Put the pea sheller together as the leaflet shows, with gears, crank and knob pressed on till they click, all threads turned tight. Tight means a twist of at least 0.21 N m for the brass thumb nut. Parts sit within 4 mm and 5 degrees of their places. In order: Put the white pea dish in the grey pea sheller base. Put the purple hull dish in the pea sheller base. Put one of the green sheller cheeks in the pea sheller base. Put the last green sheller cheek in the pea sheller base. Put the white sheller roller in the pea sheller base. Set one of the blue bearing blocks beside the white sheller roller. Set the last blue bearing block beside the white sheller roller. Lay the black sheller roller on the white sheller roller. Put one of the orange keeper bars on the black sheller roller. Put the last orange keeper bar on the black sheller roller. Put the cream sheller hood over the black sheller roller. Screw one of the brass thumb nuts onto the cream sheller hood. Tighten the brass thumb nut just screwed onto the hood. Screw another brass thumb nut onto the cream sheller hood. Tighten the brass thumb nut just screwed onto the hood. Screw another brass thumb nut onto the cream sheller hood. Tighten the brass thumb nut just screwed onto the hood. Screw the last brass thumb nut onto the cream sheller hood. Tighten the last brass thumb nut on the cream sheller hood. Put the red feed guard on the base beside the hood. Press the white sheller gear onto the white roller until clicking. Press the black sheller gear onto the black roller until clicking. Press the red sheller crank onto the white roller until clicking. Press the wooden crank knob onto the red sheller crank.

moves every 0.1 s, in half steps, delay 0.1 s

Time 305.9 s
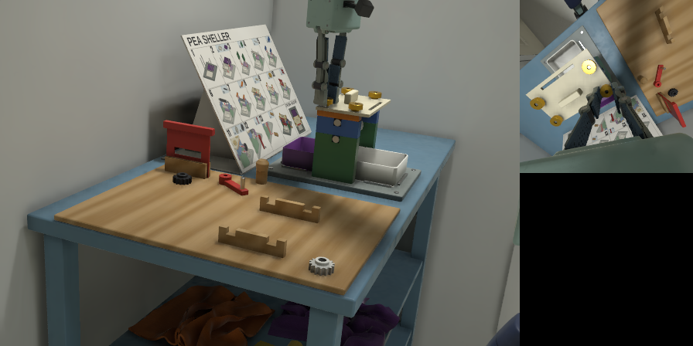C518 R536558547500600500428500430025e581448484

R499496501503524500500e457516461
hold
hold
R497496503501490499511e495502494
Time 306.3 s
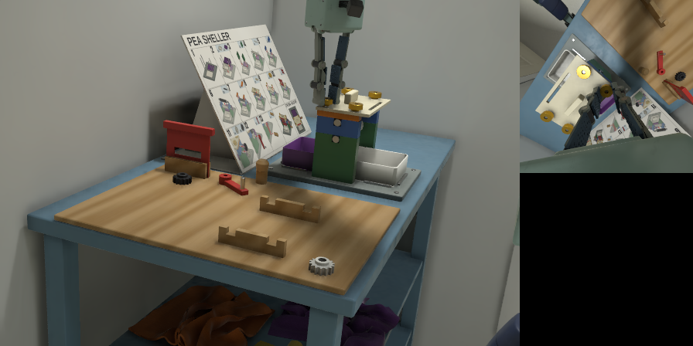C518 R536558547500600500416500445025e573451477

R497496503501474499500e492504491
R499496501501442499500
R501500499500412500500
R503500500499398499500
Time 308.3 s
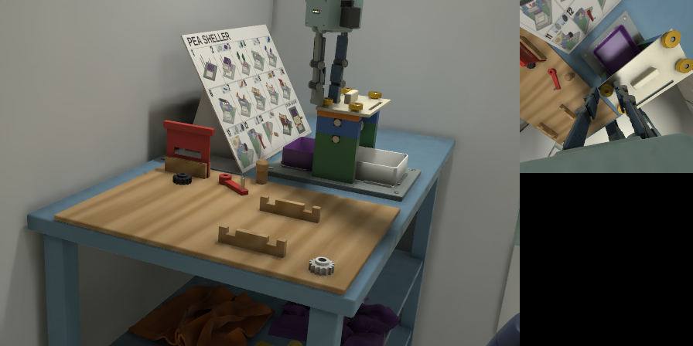C518 R536558547500600501562499579036e588446490

R500500500500398500500
R500500500500394500500
R500500500499396499500
R500500500500396497500
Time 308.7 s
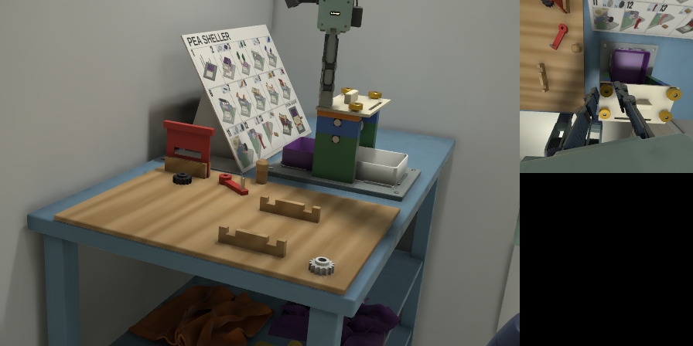C518 R536557547500600501488499599036e591446493

R500500500500398500500
R500500500500396500500
R500500500500396500500
R500502500499396499500
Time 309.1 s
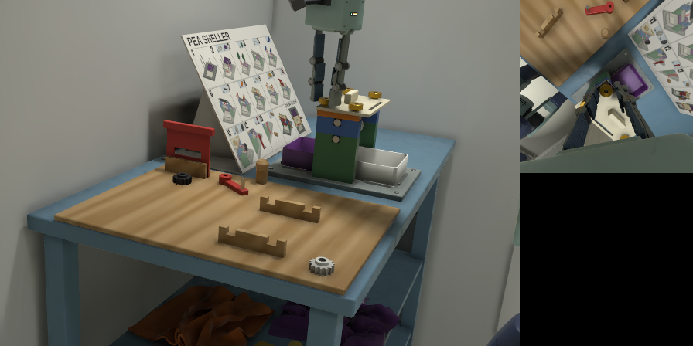C518 R536557547499600501428499570036e593446495

R500502500499398499500
R500500500500398500500
R500498500500400500500
R500500500500414500500
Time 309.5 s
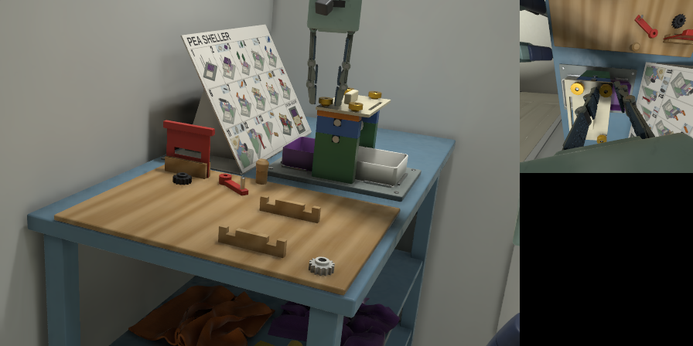C518 R536558547500600500400500499036e595447498

R500502500500438500464
R500500500500474500500
R500500500500512500500
R500500500500556500500
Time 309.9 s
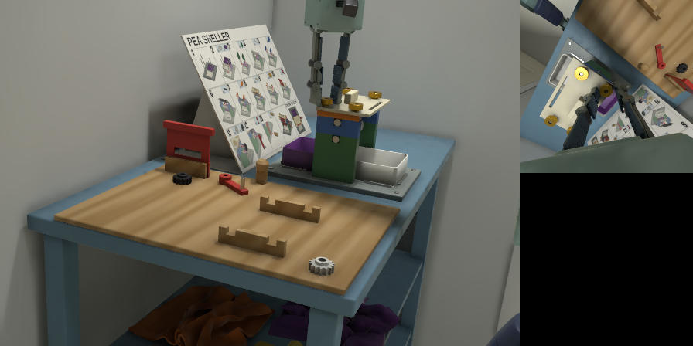C518 R536558547500600501411500454030e597447499

R499500499501588501500
R499500499501602501500
R499500499500604500500
R499500501500602500500
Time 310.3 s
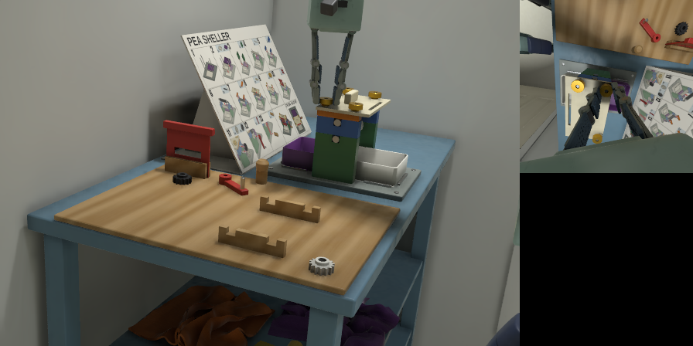C518 R536558547500600501402500519025e594446496

R499500501500606503500
R499500501500606503500
R500500500501606501500
R500500500501604501500
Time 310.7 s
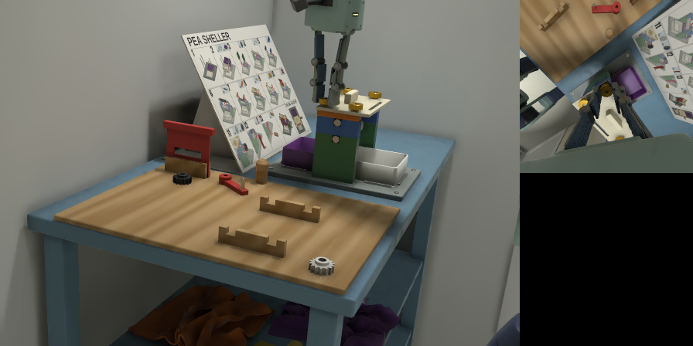C518 R536558547500600501445499583025e591446494

R500500500501602501500
R500500500501604501500
R500500500501602501500
R500500500501604501500
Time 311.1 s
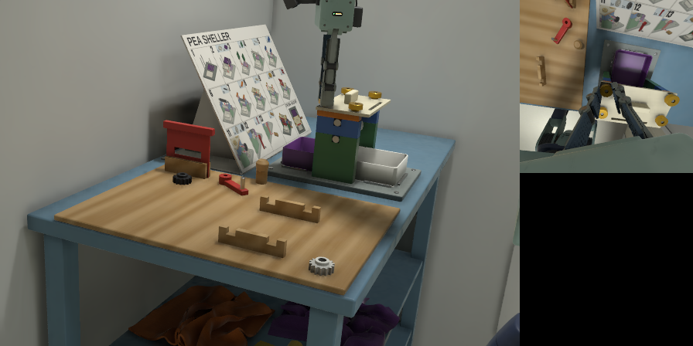C518 R536558547500600500519500598025e589446491

R500500500501604501500
R500500500501604501500
R500500500501604501500
R500500500501606501500
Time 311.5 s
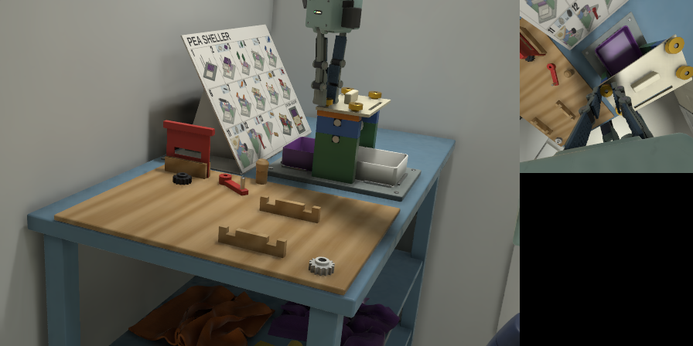C518 R536558547500600500583500556025e586447489

R500498500501606501500
R500498500501604501500
R499498499501602501500
R499498499501604501500
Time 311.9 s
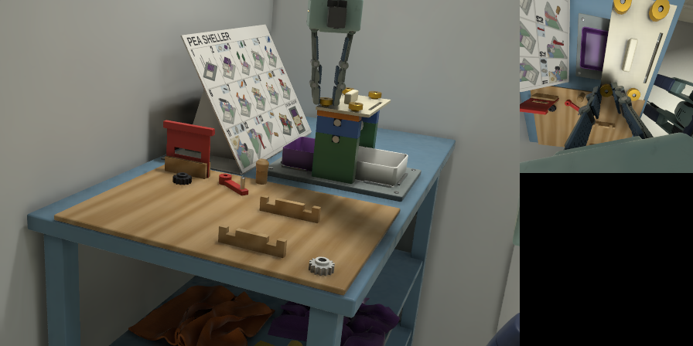C518 R536558547500600500598500481025e584447486

R499498499501604501500
R500498500501604501500
R500498500503604503500
R499498499503604503500
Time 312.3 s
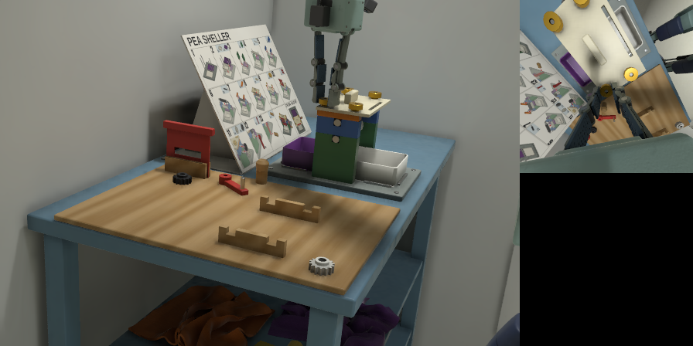C518 R536558547500600500563500423025e581448484

R497498500503604503500
R497498500501604501500
R497498500501604501500
R497498500501604501500
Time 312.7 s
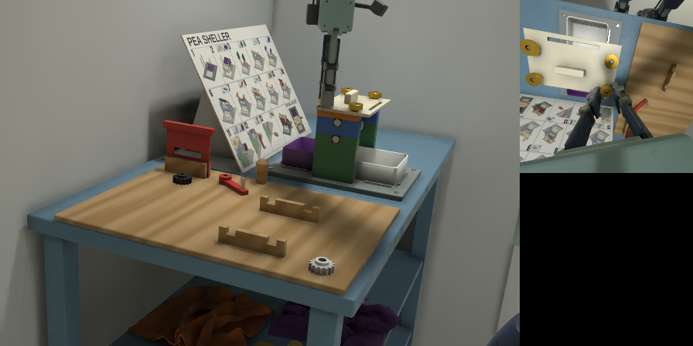C518 R536558547500600500490500401025e577449481

R497496500504600502500
R497496500504586502500
R497496500501564501500e480510481
R499496501501536501500
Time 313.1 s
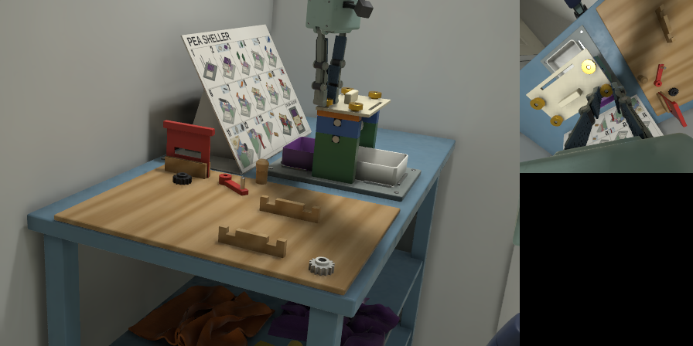C518 R536558547500600501427500432025e573451477

hold
R499496501500502500500
hold
hold
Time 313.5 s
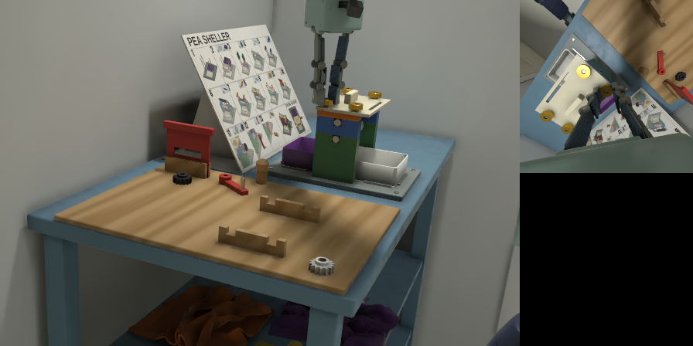C518 R536558547500600500416500445025e571452475

R497496500501488501511
R497496500500472500500
R499496501500440500500
R499496501500408500500
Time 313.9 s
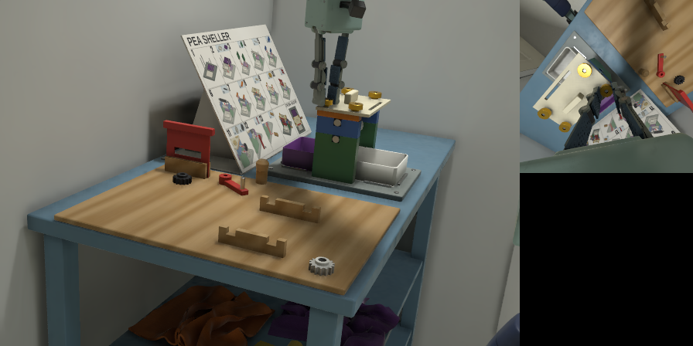C518 R536558547500600500425500434025e573451477

R499498501501392499500
R500500500500390497500
R501502499499390499500
R503500500499392499500
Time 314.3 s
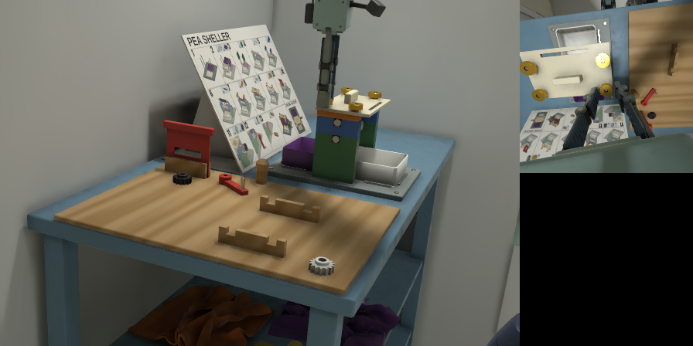C518 R536558547500600501484501401036e576449479

R501500499499392499500
R499500499499394499500
R500502500499392499500
R500500500500392500500
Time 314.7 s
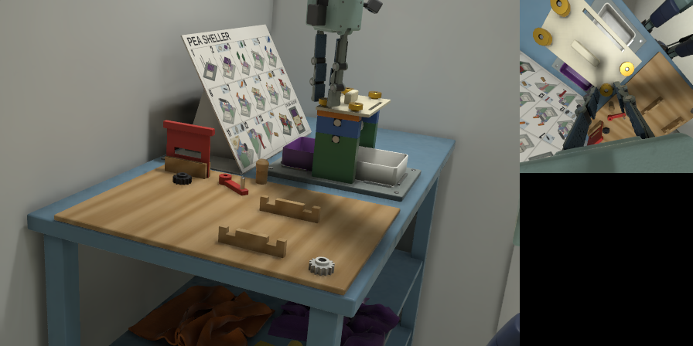C518 R536558547500600501562501421036e581448483

R500500500500392500500
R500500500499392499500
R500502500500390497500
R500500500499390499500
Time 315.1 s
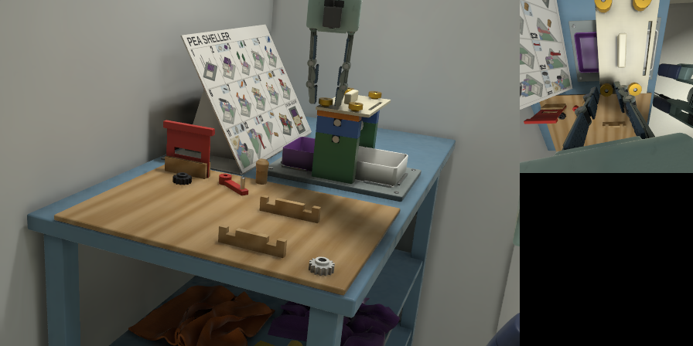C518 R536558547500600501600500491036e584447486

R500500500499394499500
R501500501500392500500
R500500500500392500500
R500500500499392499500
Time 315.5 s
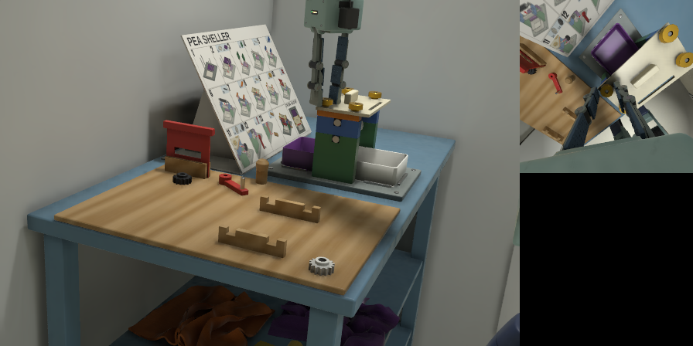C518 R536558547499600501567500574036e588446490

R500500500500392497500
R500500500500392497500
R500500500500390500500
R500500500500390500500
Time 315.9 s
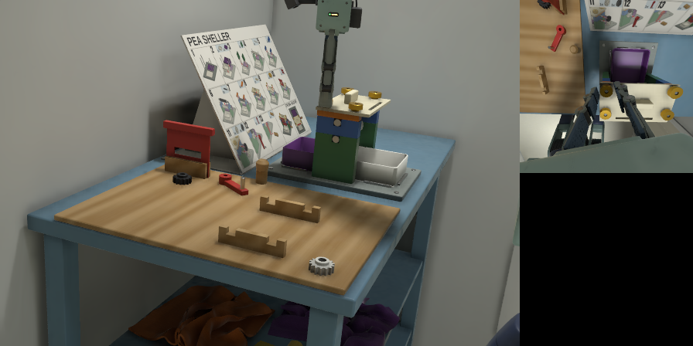C518 R536558547500600501502499600036e590446492

R500500500499392499500
R500500500499394499500
R500502500500412500500
R501500501500436500464
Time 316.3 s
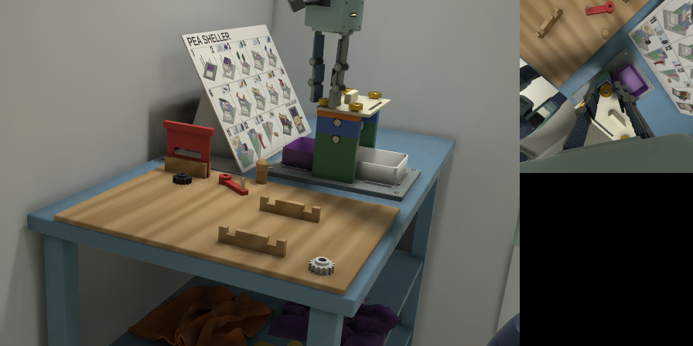C518 R536558547500600501423499564036e593446495

R500498500500472500500
R500500500500510500500
R499500501500542500500
R499500499500564500500
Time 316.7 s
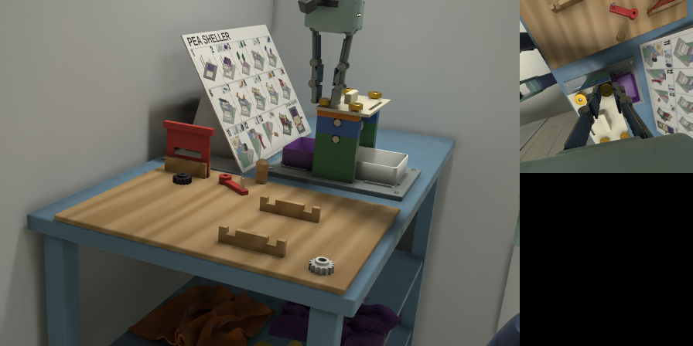C518 R536558547500600501417499555027e593447495

R499500499501570501500
R497500500501570501500
R497500500501570501500
R497500500501572501500
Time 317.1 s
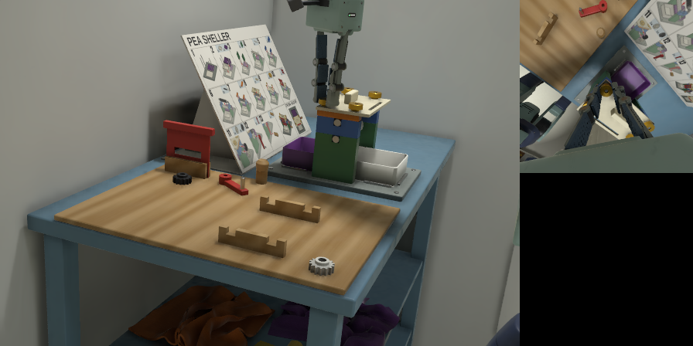C518 R536558547500600500456500590025e591447494

R497500500501570501500
R497500500501570501500
R497500500501572501500
R497500500501570501500
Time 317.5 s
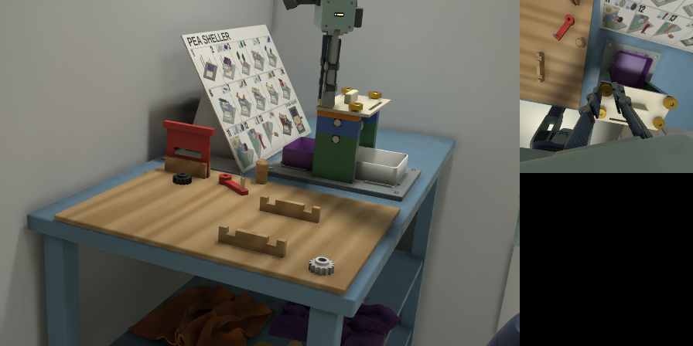C518 R536558547500600500508500600025e589447492

R497500500501568501500
R497500500501570501500
R497500500501570501500
R499500501501570501500
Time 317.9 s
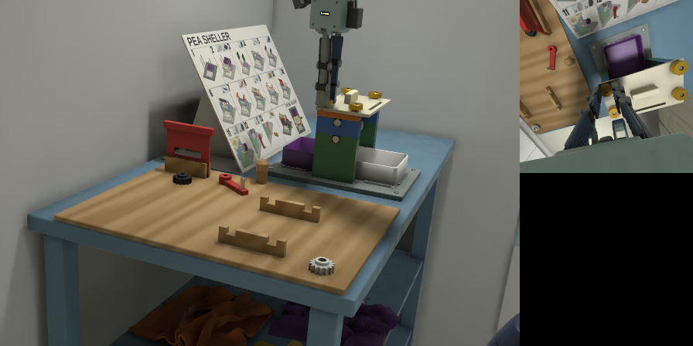C518 R536558547500600500557500582025e588447490

R499500501501572501500
R499500501501570501500
R499500501503570500500
R499500501503570500500
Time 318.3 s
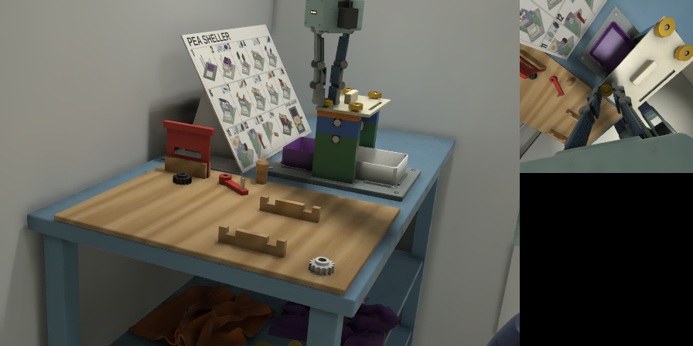C518 R536558547500600500591500541025e586447488

R499498501501570501500
R499498501501570501500
R499498501501570501500
R499498501501570501500
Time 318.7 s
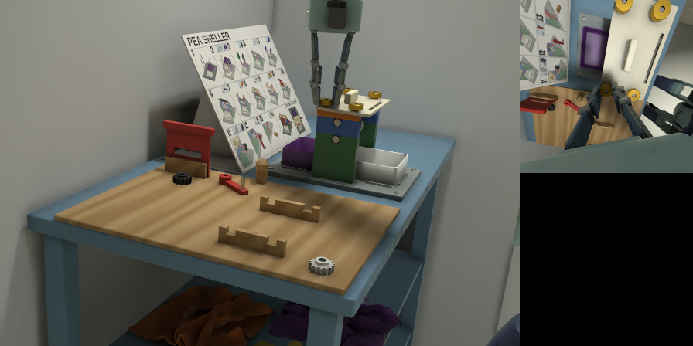C518 R536558547500600500599500488025e584447487

R499498501503570503500
R499498501503570503500
R499498501501570501500
R499498501501572501500
